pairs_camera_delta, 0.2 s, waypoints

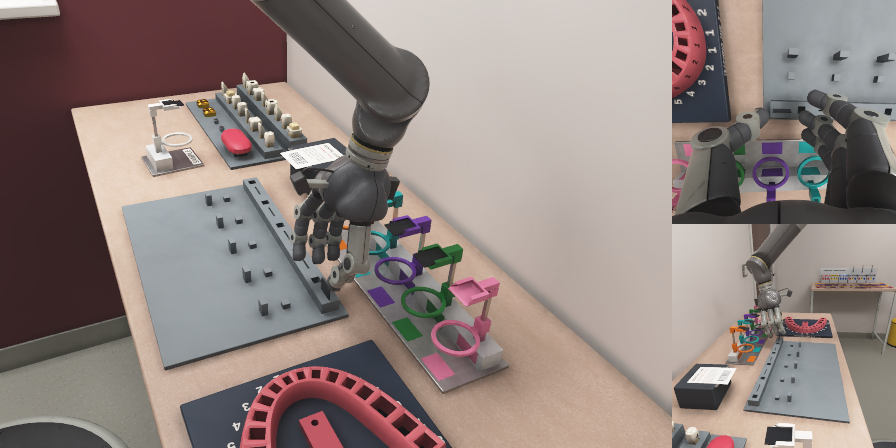R -11 60 838, -30 83 48, -40 -56 73, 40, tips 0 -33 176, 30 39 178, 0 31 179, -30 39 178. Base. Camera 1463, 4 -83 -56

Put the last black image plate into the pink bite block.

position x=-1 y=+11 z=+7 rotation rx=+0.1 ry=+0.0 rz=+0.0 grip=-1 thumb thumb_x=+0 thumb_y=-1 thumb_z=+0 index index_x=+0 index_y=+0 index_z=+0 middle middle_x=+0 middle_y=+0 middle_z=+0 ring ring_x=+0 ring_y=+0 ring_z=+0 | base forward=+0 left=+0 turn_left=+0.0
